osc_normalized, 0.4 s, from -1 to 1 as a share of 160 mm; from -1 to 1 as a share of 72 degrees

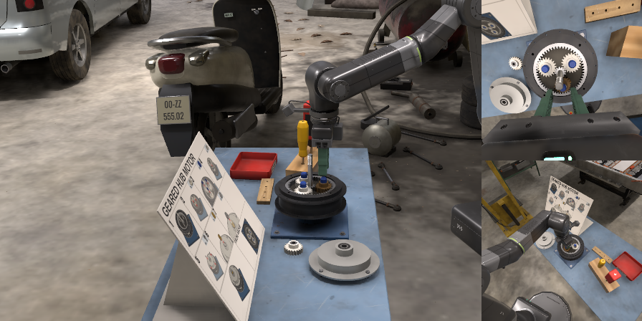R 567 -80 153, 0 0 -100, -47 -88 0, 34. Base. Camera 1152 1338 806, -24 -89 -38, -96 27 -4

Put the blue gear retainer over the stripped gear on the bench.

[-0.001, -0.009, -0.150, 0.000, 0.000, 0.000, 0.37, 0.000, 0.000, 0.000]
